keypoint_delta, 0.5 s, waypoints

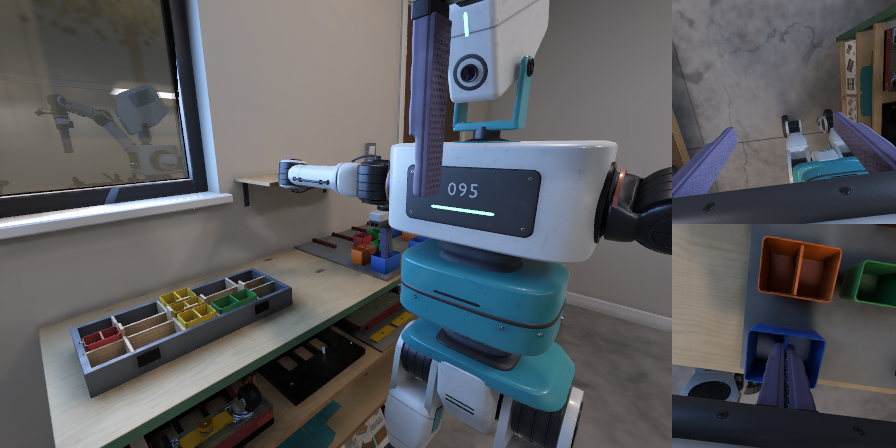R 163 388 997, 0 100 0, 70 0 72, 2. L 120 30 189, 0 100 0, -72 0 70, 128. Base. Camera 443, 0 26 97, 100 2 0

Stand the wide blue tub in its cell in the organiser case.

R483429495503500504497500498 L500500500
